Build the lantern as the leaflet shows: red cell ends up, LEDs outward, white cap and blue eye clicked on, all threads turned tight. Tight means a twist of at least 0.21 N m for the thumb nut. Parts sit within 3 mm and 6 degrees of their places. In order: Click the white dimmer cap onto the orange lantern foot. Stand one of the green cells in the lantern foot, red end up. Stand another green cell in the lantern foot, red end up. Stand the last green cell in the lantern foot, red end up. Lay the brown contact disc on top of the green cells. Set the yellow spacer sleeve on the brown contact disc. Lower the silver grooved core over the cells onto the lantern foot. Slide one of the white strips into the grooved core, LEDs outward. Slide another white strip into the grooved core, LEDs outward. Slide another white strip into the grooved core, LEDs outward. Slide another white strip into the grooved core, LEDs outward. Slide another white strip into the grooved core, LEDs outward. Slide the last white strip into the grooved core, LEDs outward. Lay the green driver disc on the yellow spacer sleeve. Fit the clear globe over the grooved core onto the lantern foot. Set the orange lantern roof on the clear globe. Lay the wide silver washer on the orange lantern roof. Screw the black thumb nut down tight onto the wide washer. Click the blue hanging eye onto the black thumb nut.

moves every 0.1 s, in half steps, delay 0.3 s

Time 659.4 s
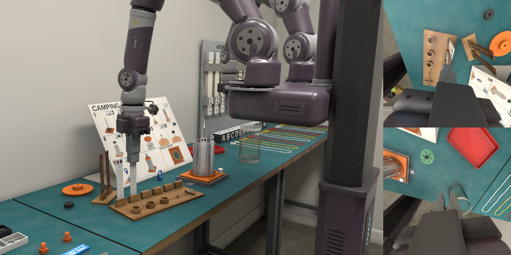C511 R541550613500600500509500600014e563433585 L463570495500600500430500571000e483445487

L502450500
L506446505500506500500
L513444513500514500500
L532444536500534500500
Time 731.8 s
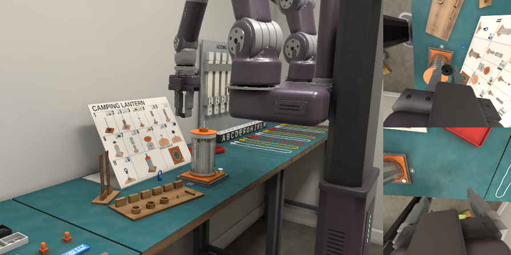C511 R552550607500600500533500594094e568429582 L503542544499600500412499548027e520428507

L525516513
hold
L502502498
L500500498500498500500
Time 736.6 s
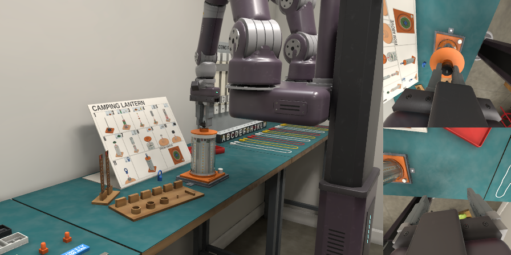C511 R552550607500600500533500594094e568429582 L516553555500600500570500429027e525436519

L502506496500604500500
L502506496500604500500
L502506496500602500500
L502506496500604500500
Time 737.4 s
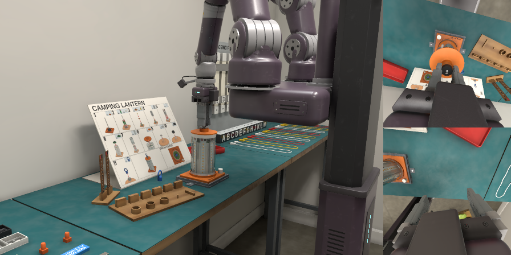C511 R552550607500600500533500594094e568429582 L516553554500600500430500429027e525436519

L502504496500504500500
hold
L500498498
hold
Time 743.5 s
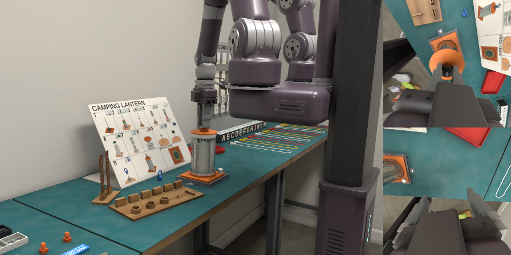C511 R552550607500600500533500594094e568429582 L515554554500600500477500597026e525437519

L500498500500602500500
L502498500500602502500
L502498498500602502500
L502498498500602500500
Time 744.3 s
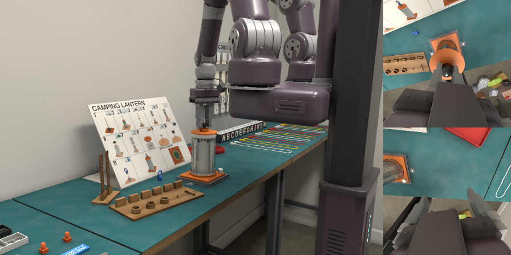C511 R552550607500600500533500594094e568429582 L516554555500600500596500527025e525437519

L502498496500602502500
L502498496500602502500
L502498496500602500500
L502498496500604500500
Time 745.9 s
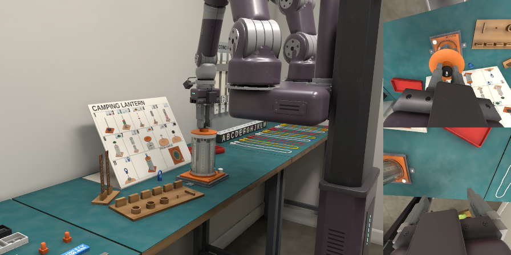C511 R552550607500600500533500594094e568429582 L516554554500600500414500449025e525437519

hold
hold
hold
L500498496500496500500
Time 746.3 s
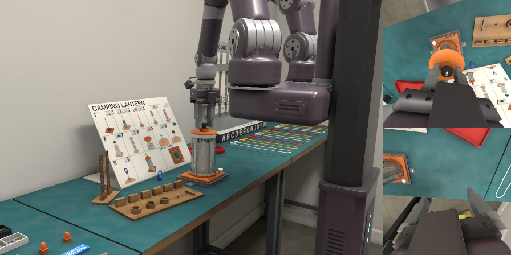C511 R552550607500600500533500594094e568429582 L516554554500600500413500450038e525437519

L502498496500460500500
L502498498500414500500
L502498500502390500500
L502498500502384500500
L500500498500382500500
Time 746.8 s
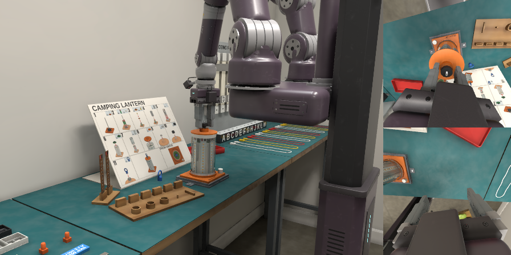C511 R552550607500600500533500594094e568429582 L516554554500600500426500433038e525437519

L500500498500382500500
L500498500500382500500
L500498500500382498500
L498498498500382498500
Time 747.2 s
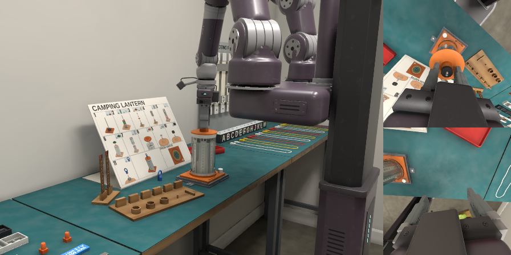C511 R552550607500600500533500594094e568429582 L516554554500600500504500400038e525437519

L498498498500380500500
L498498498500382500500
L500498498502382500500
L498498498502382500500
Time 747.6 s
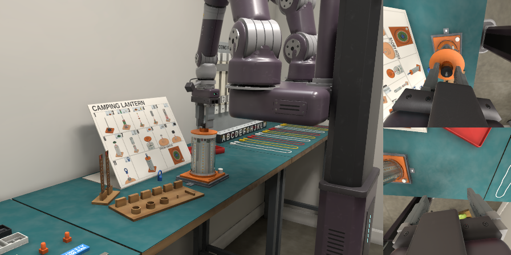C511 R552550607500600500533500594094e568429582 L516554555500600500580500440038e525437519

L498498498500384498500
L498500496500382498500
L500500496500382500500
L500498496500384500500
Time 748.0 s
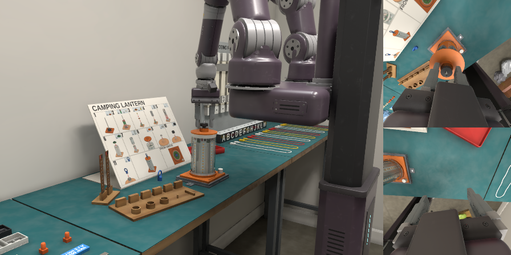C511 R552550607500600500533500594094e568429582 L516554555500600500597500524038e525437519

L500498496502382500500
L498498496502382500500
L501498494500382498500
L500498496500382498500
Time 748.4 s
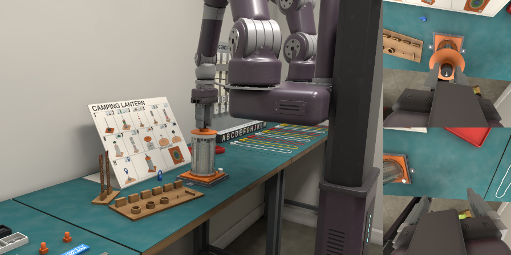C511 R552550607500600500533500594094e568429582 L515554555500600500543500590038e525437519

L500498496502382500500
L502498496502384500500
L502498496500384500500
L502498496500382500500
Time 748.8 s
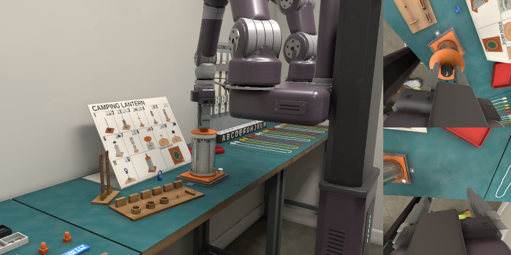C511 R552550607500600500533500594094e568429582 L515554554500600500456500590038e525437519

L502500496502386500500
L502500496502422500500
L500498498500468500500
hold
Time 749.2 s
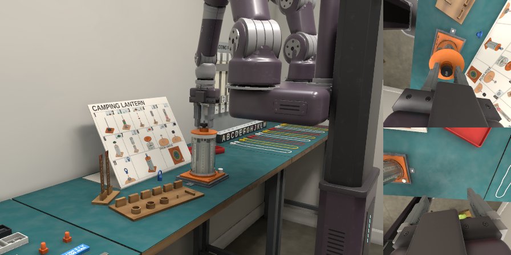C511 R552550607500600500533500594094e568429582 L516554554500600500403500524038e525437519

hold
L500498496500502500462
hold
hold
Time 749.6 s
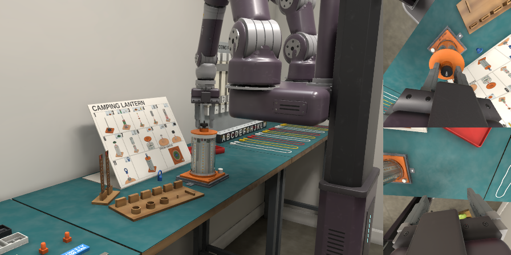C511 R552550607500600500533500594094e568429582 L516554554500600500400500499038e525437519

hold
L500498498500502500500
L500498498500534500500
L500498498500576500500
L498498498500598500500
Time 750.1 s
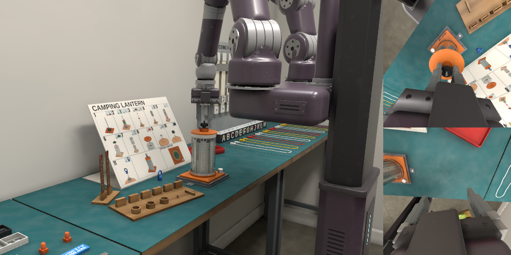C511 R552550607500600500533500594094e568429582 L516554554500600500400500500026e525437519

L498498498500602500500
L498498500500602500500
L498498500500602500500
L498498500500604500500
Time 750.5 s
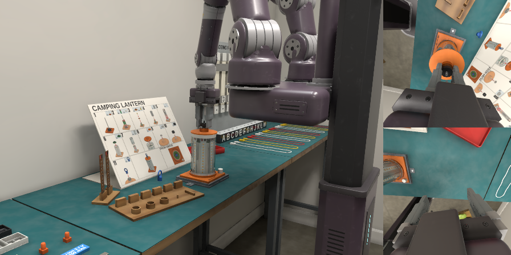C511 R552550607500600500533500594094e568429582 L515554554500600500421500561026e525437519

L500498500500602502500
L500498500500602502500
L500498502500604500500
L500498502500602500500
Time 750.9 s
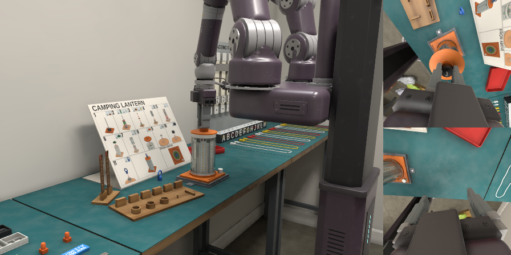C511 R552550607500600500533500594094e568429582 L515554554500600500485500599026e524437519

L502498502500602500500
L502498502500602502500
L502498502500604502500
L502498500500602500500
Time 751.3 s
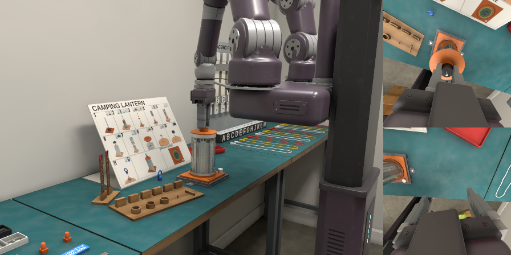C511 R552550607500600500533500594094e568429582 L515554555500600500558500582026e524437519

L502498500500602500500
L502498500502604500500
L504498500502602502500
L504498500502602502500
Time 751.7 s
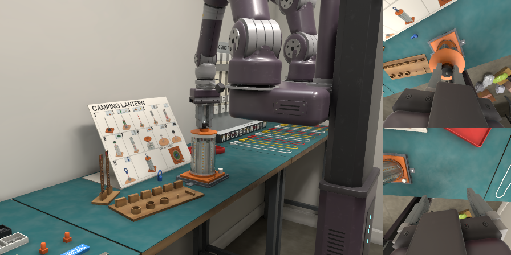C511 R552550607500600500533500594094e568429582 L516554555500600500598500517026e525437519

L504498498500600500500
L502500498500602502500
L502500496500602502500
L502500496502602500500
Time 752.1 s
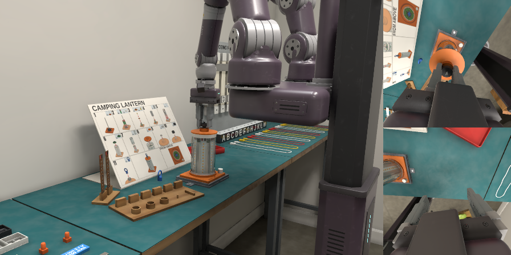C511 R551550607500600500533500594094e568429582 L516554555501600500583500444026e525437519

L502500496502602500500
L502498496502602502500
L502498496502602502500
L502498496500602500500
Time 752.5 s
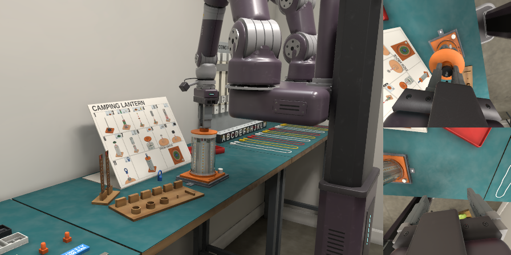C511 R551550607500600500533500594094e568429582 L516554555501600500520500402026e525437519

L502498496500602500500
L502498496500602500500
L500498496500600500500
L500498496502568500500
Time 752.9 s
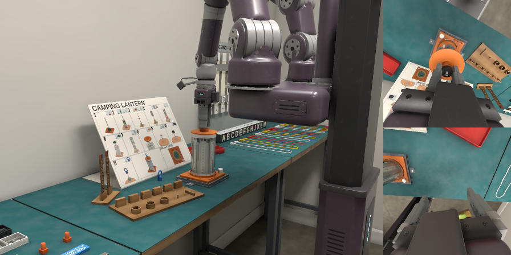C511 R552550607500600500533500594094e568429582 L516554554500600500447500415026e525437519

L502498496502528500500
hold
L502498498500500500500
hold
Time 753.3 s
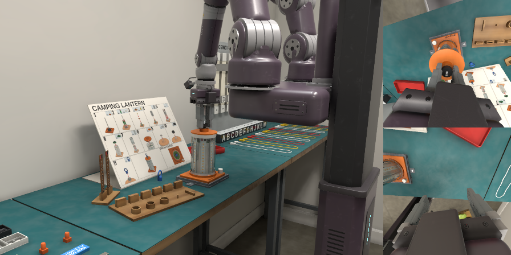C511 R552550607500600500533500594094e568429582 L516554554500600500413500451026e525437519

L502498498500498500512
hold
L502498496500496500500
L500500496500460500500
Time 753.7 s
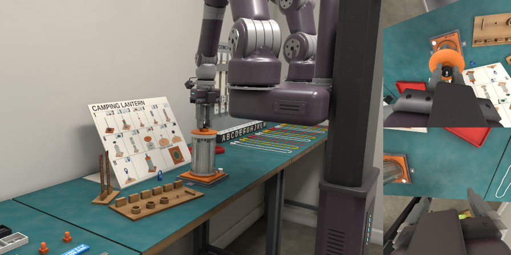C511 R552550607500600500533500594094e568429582 L516554554500600500413500451039e525437519

L500500498500414500500
L502498500500388500500
L502498500500382500500
L502498500502382500500
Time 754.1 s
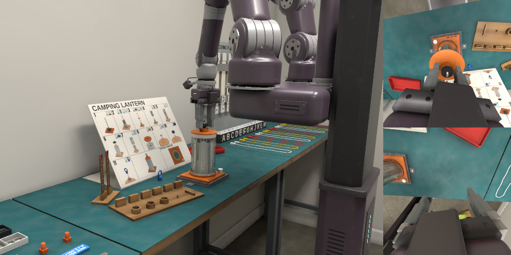C511 R552550607500600500533500594094e568429582 L516555554500600500432500427038e525437519

L502498500502382500500
L500498500500382498500
L498498500500382498500
L498500500500382500500
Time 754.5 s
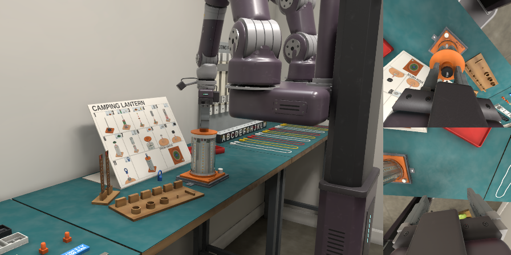C511 R552550607500600500533500594094e568429582 L517554555500600500514500401038e525437519

L498500500500382500500
L498498498500382500500
L498498498502384500500
L498498498502384498500
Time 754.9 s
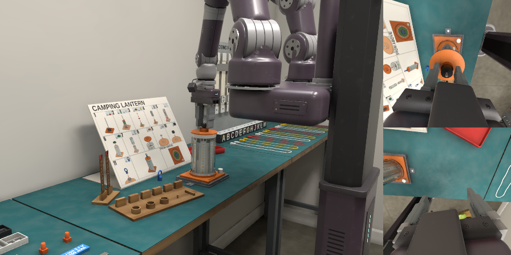C511 R552550607500600500533500594094e568429582 L516555555500600500586500449038e525438519

L498498496500382498500
L498498496500380500500
L498498496500382500500
L498498496502384498500
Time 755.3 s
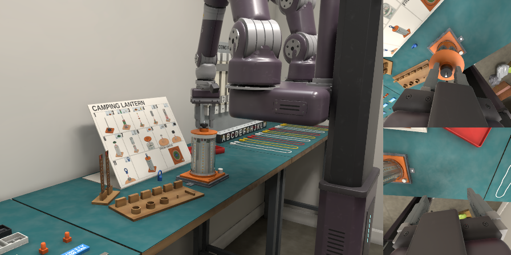C511 R552550607500600500533500594094e568429582 L515554555500600500594500534038e525438519

L498498496502382498500
L501500494500382500500
L501498494500384500500
L501498494500382500500
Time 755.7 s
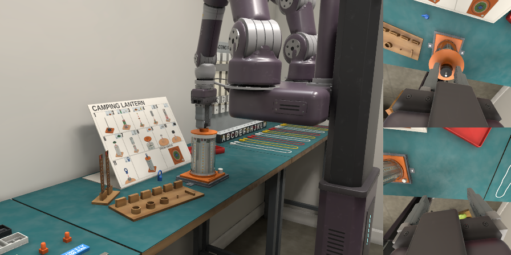C511 R552550607500600500533500594094e568429582 L515554555500600501533499594038e524437519

L501498494500384500500
L502498496502382500500
L502498496502382500500
L502498496502382498500
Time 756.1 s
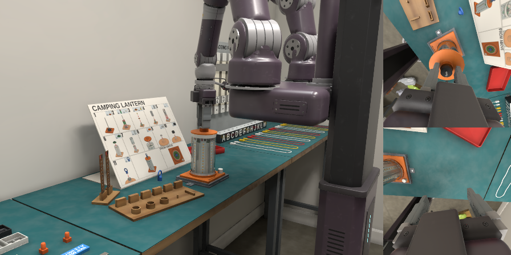C511 R552550607500600500533500594094e568429582 L515554554500600500448500586038e525437519

L502498496502388498500
L502500496500422500500
L502500498500468500500
L502498498
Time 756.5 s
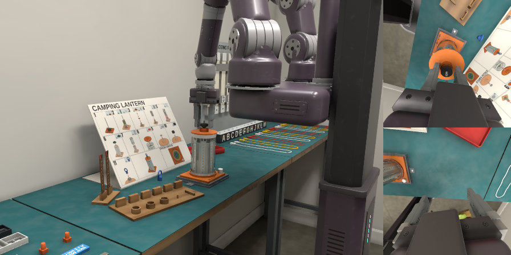C511 R552550607500600500533500594094e568429582 L516554554500600500401500515038e525437519

L500498498500500500500
L500498496
L500498496500500500462
hold
L500498498
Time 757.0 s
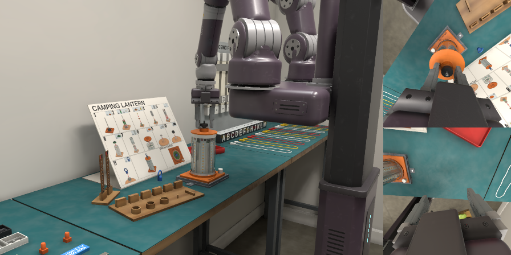C511 R552550607500600500533500594094e568429582 L516555554500600500400500501038e525437519

hold
L502498498500504500500
L500498498500536500500
L500498498500574502500
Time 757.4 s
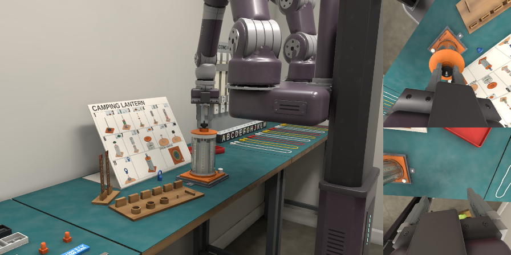C511 R552550607500600500533500594094e568429582 L516554554500600500400500501027e525437519

L498498498500596502500
L498498500500602500500
L498498500500602500500
L500498500500600500500
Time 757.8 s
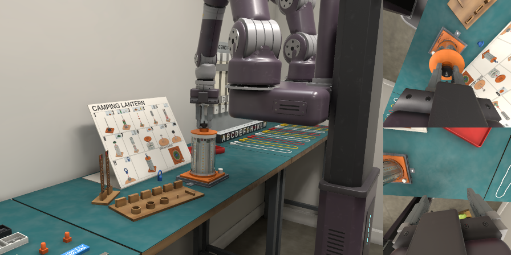C511 R552550607500600500533500594094e568429582 L516554554500600500407500537027e525437519

L500498500500600500500
L500498500500602500500
L500498500500600502500
L500498500500602502500
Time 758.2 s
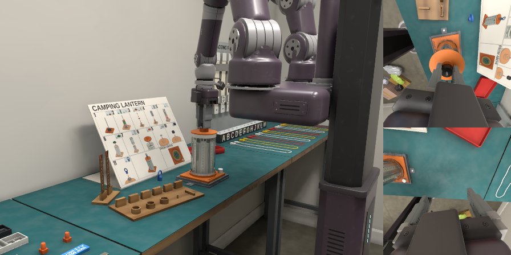C511 R552550607500600500533500594094e568429582 L515554554500600500459500591027e524437519

L500498500500602500500
L502498500500602500500
L502498500500602500500
L502498500500602500500
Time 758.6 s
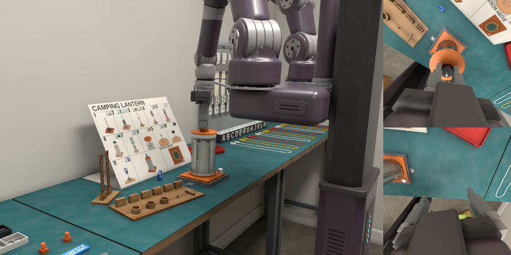C511 R552550607500600500533500594094e568429582 L515555555500600500533500594027e524438519

L502498500500600500500
L502498500500600500500
L504498500500602502500
L504498498500602502500
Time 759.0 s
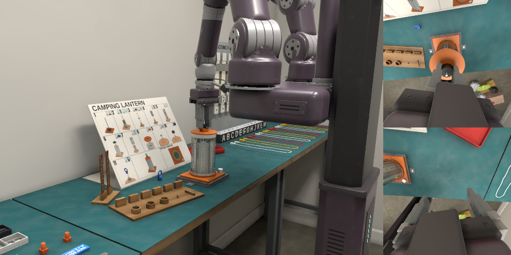C511 R552550607500600500533500594094e568429582 L515555555500600500589500545027e525438519

L502498498500602500500
L502500496500602500500
L502500496502602502500
L502498496500602502500
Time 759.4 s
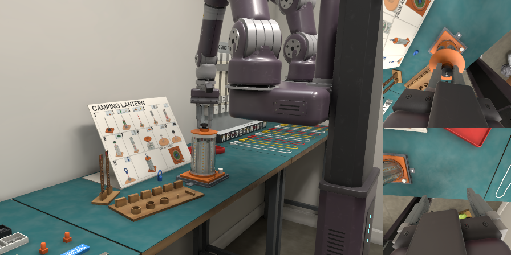C511 R552550607500600500533500594094e568429582 L516555555500600500596500471027e525438519

L502498498500602502500
L502498496500602500500
L502498496502602500500
L502498496502604500500
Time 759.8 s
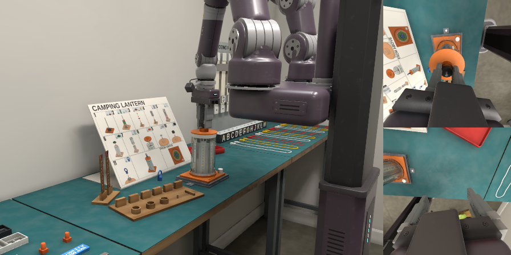C511 R551550607500600500533500594094e568429582 L516555555500600500548500412027e525438519

L500498496500602500500
L500498496500602500500
L500498496500600500500
L500498496500598502500
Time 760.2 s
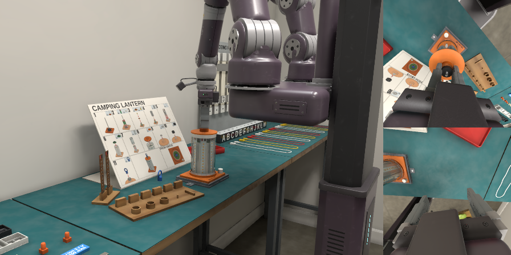C511 R551550607500600500533500594094e568429582 L516555554500600500474500403027e525437519

L500498496502568500500
L500498498500528500500
L502498498500506500500
hold
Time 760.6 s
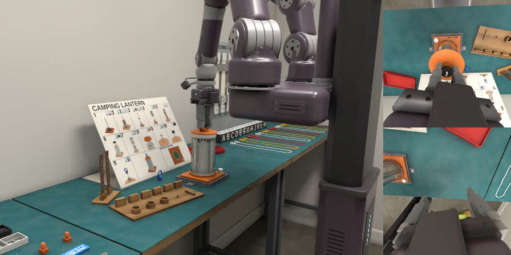C511 R552550607500600500533500594094e568429582 L516555554500600500417500444027e525437519

hold
L500498498500500500511
hold
L502498498500496500500
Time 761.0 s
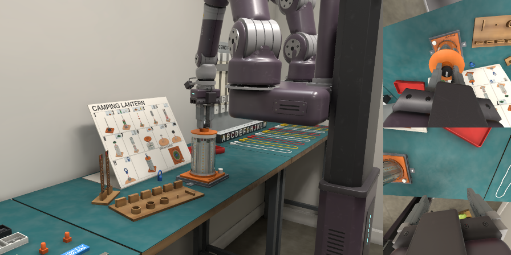C511 R552550607500600500533500594094e568429582 L516555554500600500414500450027e525437519

L502500498500462500500
L502500498500418500500
L500498498502394500500
L500498498502388500500
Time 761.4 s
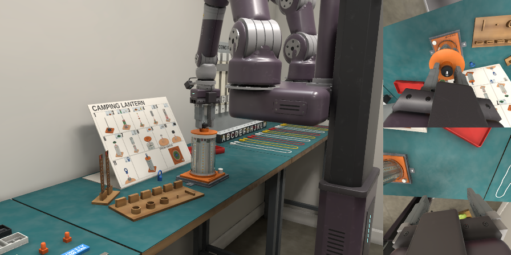C511 R552550607500600500533500594094e568429582 L516555554500600500416500446038e525437519

L502498498500390500500
L502498500500388500500
L500498500500390500500
L498500500500390498500
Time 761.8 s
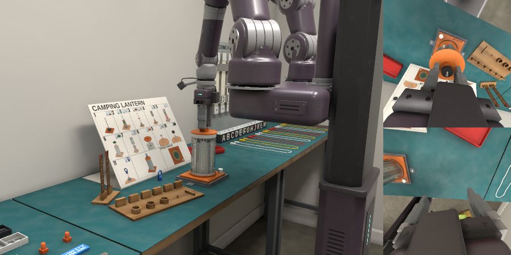C511 R552550607500600500533500594094e568429582 L516555554500600500479500402038e525437519

L498500500500390498500
L498498498500388500500
L500498498500388500500
L500498498502390500500
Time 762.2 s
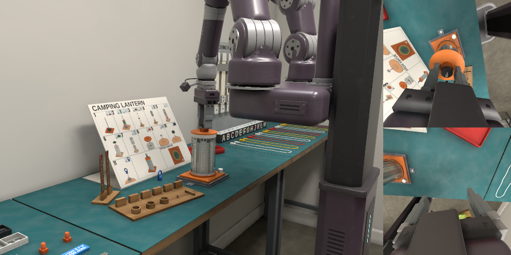C511 R552550607500600500533500594094e568429582 L516555555500600500558500418038e525438520

L498498498502390500500
L498498498500388500500
L498498498500388498500
L498498496500388498500
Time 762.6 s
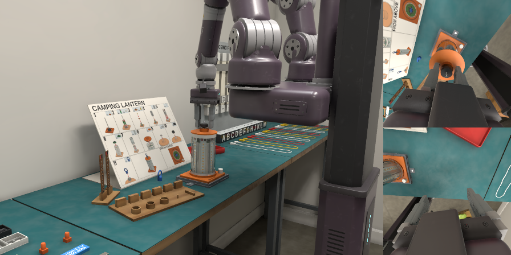C511 R552550607500600500533500594094e568429582 L516555555500600500599500488038e525438519

L498498496500388500500
L498498496500390500500
L501498494502388500500
L501500494502392500500
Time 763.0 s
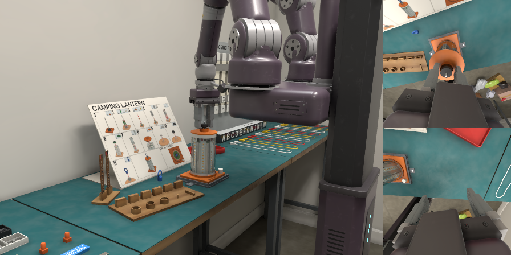C511 R552550607500600500533500594094e568429582 L515555555500600500575500566038e525438519

L500500496500428500500
L500498498500470500500
hold
hold
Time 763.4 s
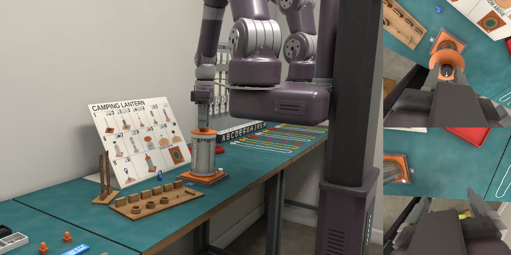C511 R552550607500600500533500594094e568429582 L515555555500600500505500600038e524438519

L500498496500502500462
hold
hold
hold
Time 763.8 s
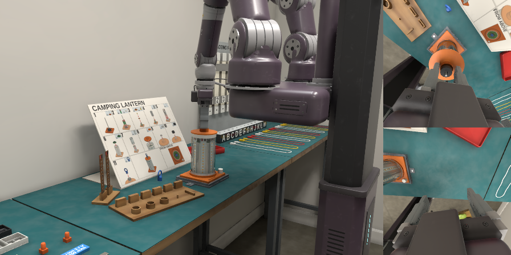C511 R552550607500600500533500594094e568429582 L515555555500600500499500600033e525438519

L500498500500502500500
L500498500500534500500
L502498500500574500500
L502498500500596500500
